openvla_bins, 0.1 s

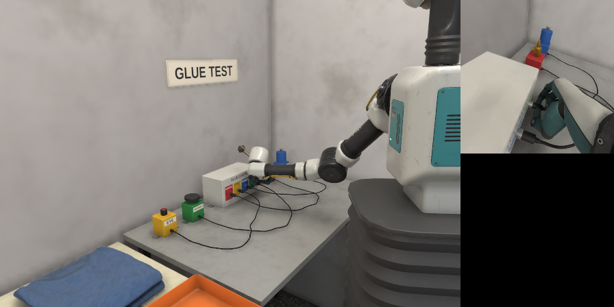R 117 146 1519, -28 83 49, 65 -22 73, 1, tips 16 35 106, 19 57 108, 7 45 63, -10 43 56, -22 42 51. Base. Camera 569, -4 -97 -25

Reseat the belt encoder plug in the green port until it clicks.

128 128 128 128 128 128 0 128 128 128 128 128 128 128 128 128 128 128 128 128 128 128 128 128 128
